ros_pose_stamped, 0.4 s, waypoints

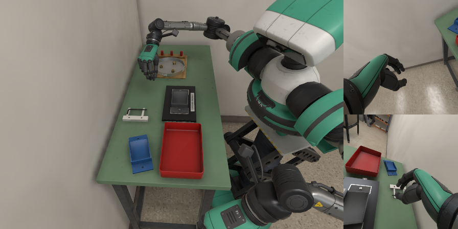R 465 -319 177, 0 26 -97, 66 72 19, 13, tips 15 33 124, 24 61 125, 6 61 126, -10 40 66, -21 39 60. L 464 332 169, 0 1 -100, -100 1 0, 21, tips 15 -29 124, 24 -65 125, 6 -65 125, -10 -40 66, -22 -39 60. Base. Camera 591 440 695, -19 -68 -71, -96 28 -2
right_pose: {position: {x: 0.4652, y: -0.3190, z: 0.1773}, orientation: {x: -0.351, y: -0.927, z: -0.121, w: 0.048}}
right_gripper: {position: 0.0133}
right_thumb: {thumb_x: 0.0152, thumb_y: 0.0326, thumb_z: 0.1243}
right_index: {index_x: 0.0239, index_y: 0.0611, index_z: 0.1250}
right_middle: {middle_x: 0.0065, middle_y: 0.0607, middle_z: 0.1255}
right_ring: {ring_x: -0.0096, ring_y: 0.0397, ring_z: 0.0662}
right_little: {little_x: -0.0211, little_y: 0.0387, little_z: 0.0599}
left_pose: {position: {x: 0.4639, y: 0.3320, z: 0.1689}, orientation: {x: -0.704, y: 0.710, z: 0.002, w: 0.001}}
left_gripper: {position: 0.0209}
left_thumb: {thumb_x: 0.0151, thumb_y: -0.0286, thumb_z: 0.1243}
left_index: {index_x: 0.0238, index_y: -0.0646, index_z: 0.1252}
left_middle: {middle_x: 0.0058, middle_y: -0.0645, middle_z: 0.1254}
left_ring: {ring_x: -0.0097, ring_y: -0.0397, ring_z: 0.0659}
left_little: {little_x: -0.0217, little_y: -0.0387, little_z: 0.0599}
base: {forward: 0.0000, left: 0.0000, turn_left: 0.000}

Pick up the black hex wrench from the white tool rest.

right_pose: {position: {x: 0.5022, y: -0.2858, z: 0.1509}, orientation: {x: -0.166, y: -0.963, z: -0.209, w: -0.040}}
right_thumb: {thumb_x: 0.0153, thumb_y: 0.0326, thumb_z: 0.1244}
right_index: {index_x: 0.0239, index_y: 0.0612, index_z: 0.1248}
right_middle: {middle_x: 0.0065, middle_y: 0.0612, middle_z: 0.1255}
right_ring: {ring_x: -0.0098, ring_y: 0.0398, ring_z: 0.0660}
right_little: {little_x: -0.0209, little_y: 0.0386, little_z: 0.0599}
left_pose: {position: {x: 0.4640, y: 0.3320, z: 0.1686}, orientation: {x: -0.704, y: 0.710, z: 0.002, w: 0.001}}
left_gripper: {position: 0.0208}
left_thumb: {thumb_x: 0.0153, thumb_y: -0.0287, thumb_z: 0.1243}
left_index: {index_x: 0.0238, index_y: -0.0639, index_z: 0.1252}
left_middle: {middle_x: 0.0058, middle_y: -0.0647, middle_z: 0.1255}
left_ring: {ring_x: -0.0097, ring_y: -0.0398, ring_z: 0.0658}
left_little: {little_x: -0.0216, little_y: -0.0387, little_z: 0.0598}
